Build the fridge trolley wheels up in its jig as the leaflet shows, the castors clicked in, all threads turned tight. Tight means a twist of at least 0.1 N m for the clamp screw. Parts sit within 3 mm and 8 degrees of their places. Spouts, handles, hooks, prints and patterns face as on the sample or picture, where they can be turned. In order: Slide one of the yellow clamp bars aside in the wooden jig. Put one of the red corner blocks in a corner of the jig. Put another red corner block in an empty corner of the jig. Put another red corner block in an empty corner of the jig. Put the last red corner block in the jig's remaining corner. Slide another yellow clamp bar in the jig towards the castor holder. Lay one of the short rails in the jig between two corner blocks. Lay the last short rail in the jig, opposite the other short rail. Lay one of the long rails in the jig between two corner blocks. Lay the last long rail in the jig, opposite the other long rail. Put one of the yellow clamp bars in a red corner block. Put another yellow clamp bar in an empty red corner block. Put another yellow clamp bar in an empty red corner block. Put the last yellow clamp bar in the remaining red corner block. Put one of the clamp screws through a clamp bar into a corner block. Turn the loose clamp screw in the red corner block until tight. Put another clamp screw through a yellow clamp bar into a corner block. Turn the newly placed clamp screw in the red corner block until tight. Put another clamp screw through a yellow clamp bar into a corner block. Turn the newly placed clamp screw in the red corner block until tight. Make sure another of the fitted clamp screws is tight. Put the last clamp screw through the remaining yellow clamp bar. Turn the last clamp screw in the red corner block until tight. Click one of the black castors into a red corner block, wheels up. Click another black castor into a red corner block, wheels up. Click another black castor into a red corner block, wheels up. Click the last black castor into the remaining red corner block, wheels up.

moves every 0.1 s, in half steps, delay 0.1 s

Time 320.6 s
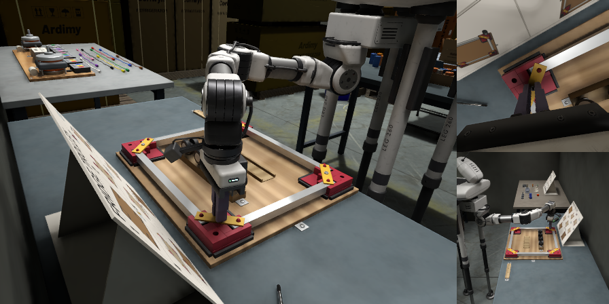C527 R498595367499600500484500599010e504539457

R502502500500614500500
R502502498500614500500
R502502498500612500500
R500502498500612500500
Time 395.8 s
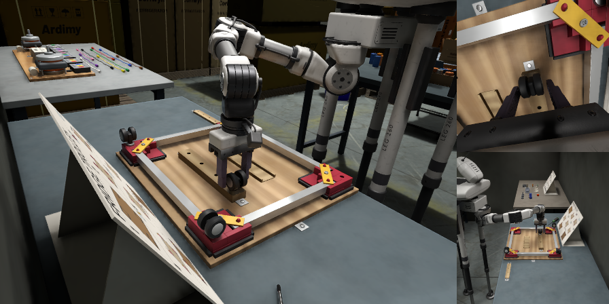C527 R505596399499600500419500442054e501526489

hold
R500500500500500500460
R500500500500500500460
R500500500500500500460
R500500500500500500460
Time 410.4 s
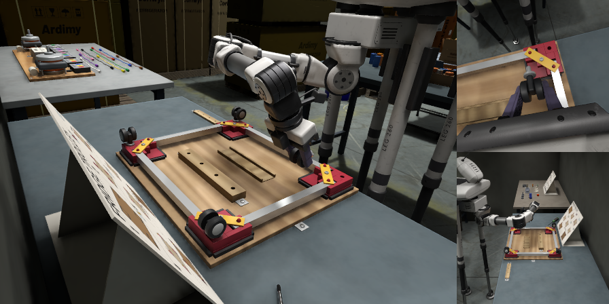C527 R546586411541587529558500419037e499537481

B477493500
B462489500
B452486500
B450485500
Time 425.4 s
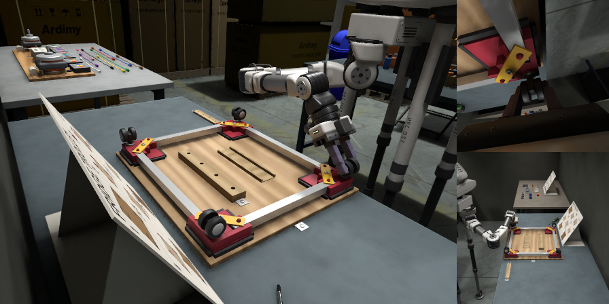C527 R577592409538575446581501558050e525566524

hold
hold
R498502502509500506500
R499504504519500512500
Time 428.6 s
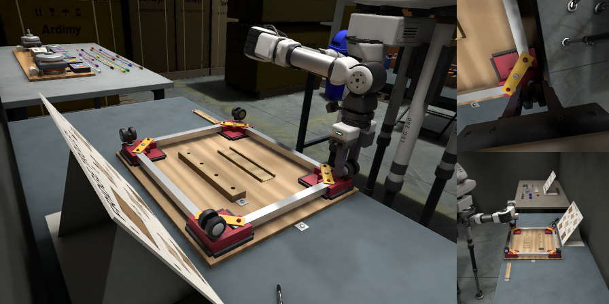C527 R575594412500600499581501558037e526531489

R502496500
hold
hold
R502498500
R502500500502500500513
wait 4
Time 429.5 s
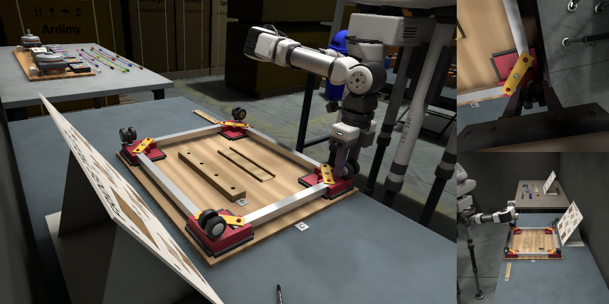C527 R575594412500600499581501558041e526530489

hold
R500498500
R500488500
R500474500
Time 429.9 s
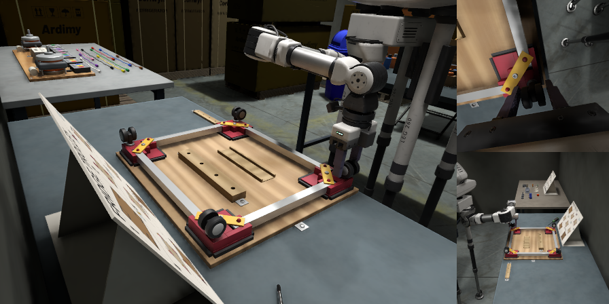C527 R575594412500600500581500558050e526530488

R498460500
R498448500
R500434500
R500422500
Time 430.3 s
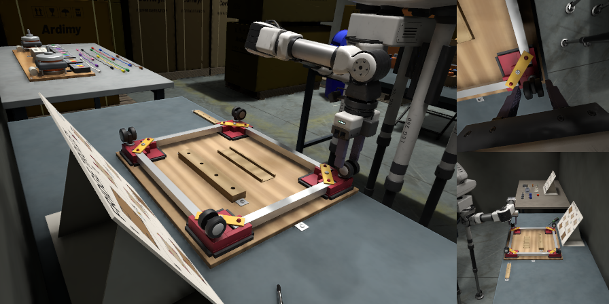C527 R575584412500600499581500558050e527525489

R500412500
R500410500e512466499
R500430500
R500456498
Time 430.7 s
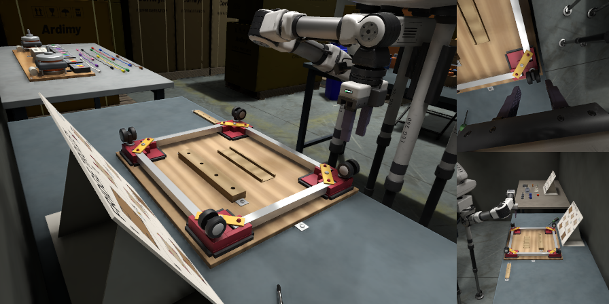C527 R575565412500600499581500558050e530518490

R500480498
R500494500
hold
hold
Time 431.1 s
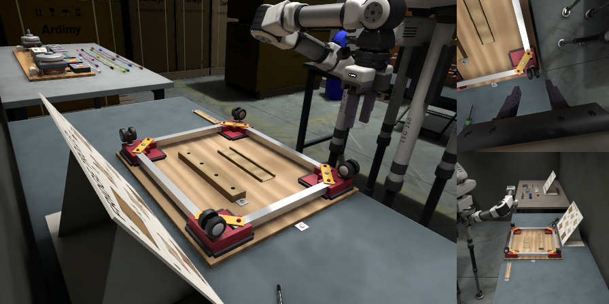C527 R575561412500600500581500558050e530517490

hold
hold
R500500498
hold
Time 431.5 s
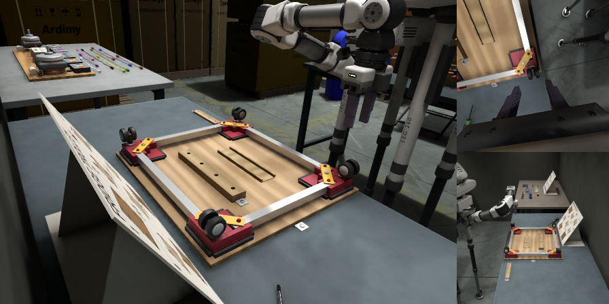C527 R575562412500600500581500558050e530517490

hold
hold
hold
hold
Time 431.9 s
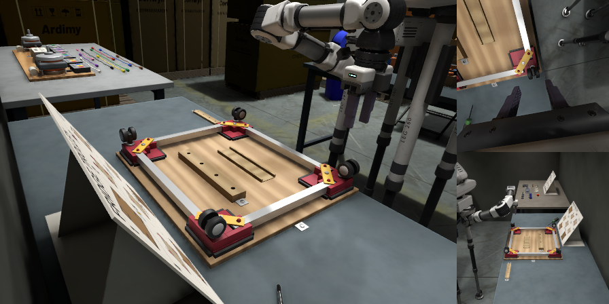C527 R575562412500600500581500558050e530517490

done
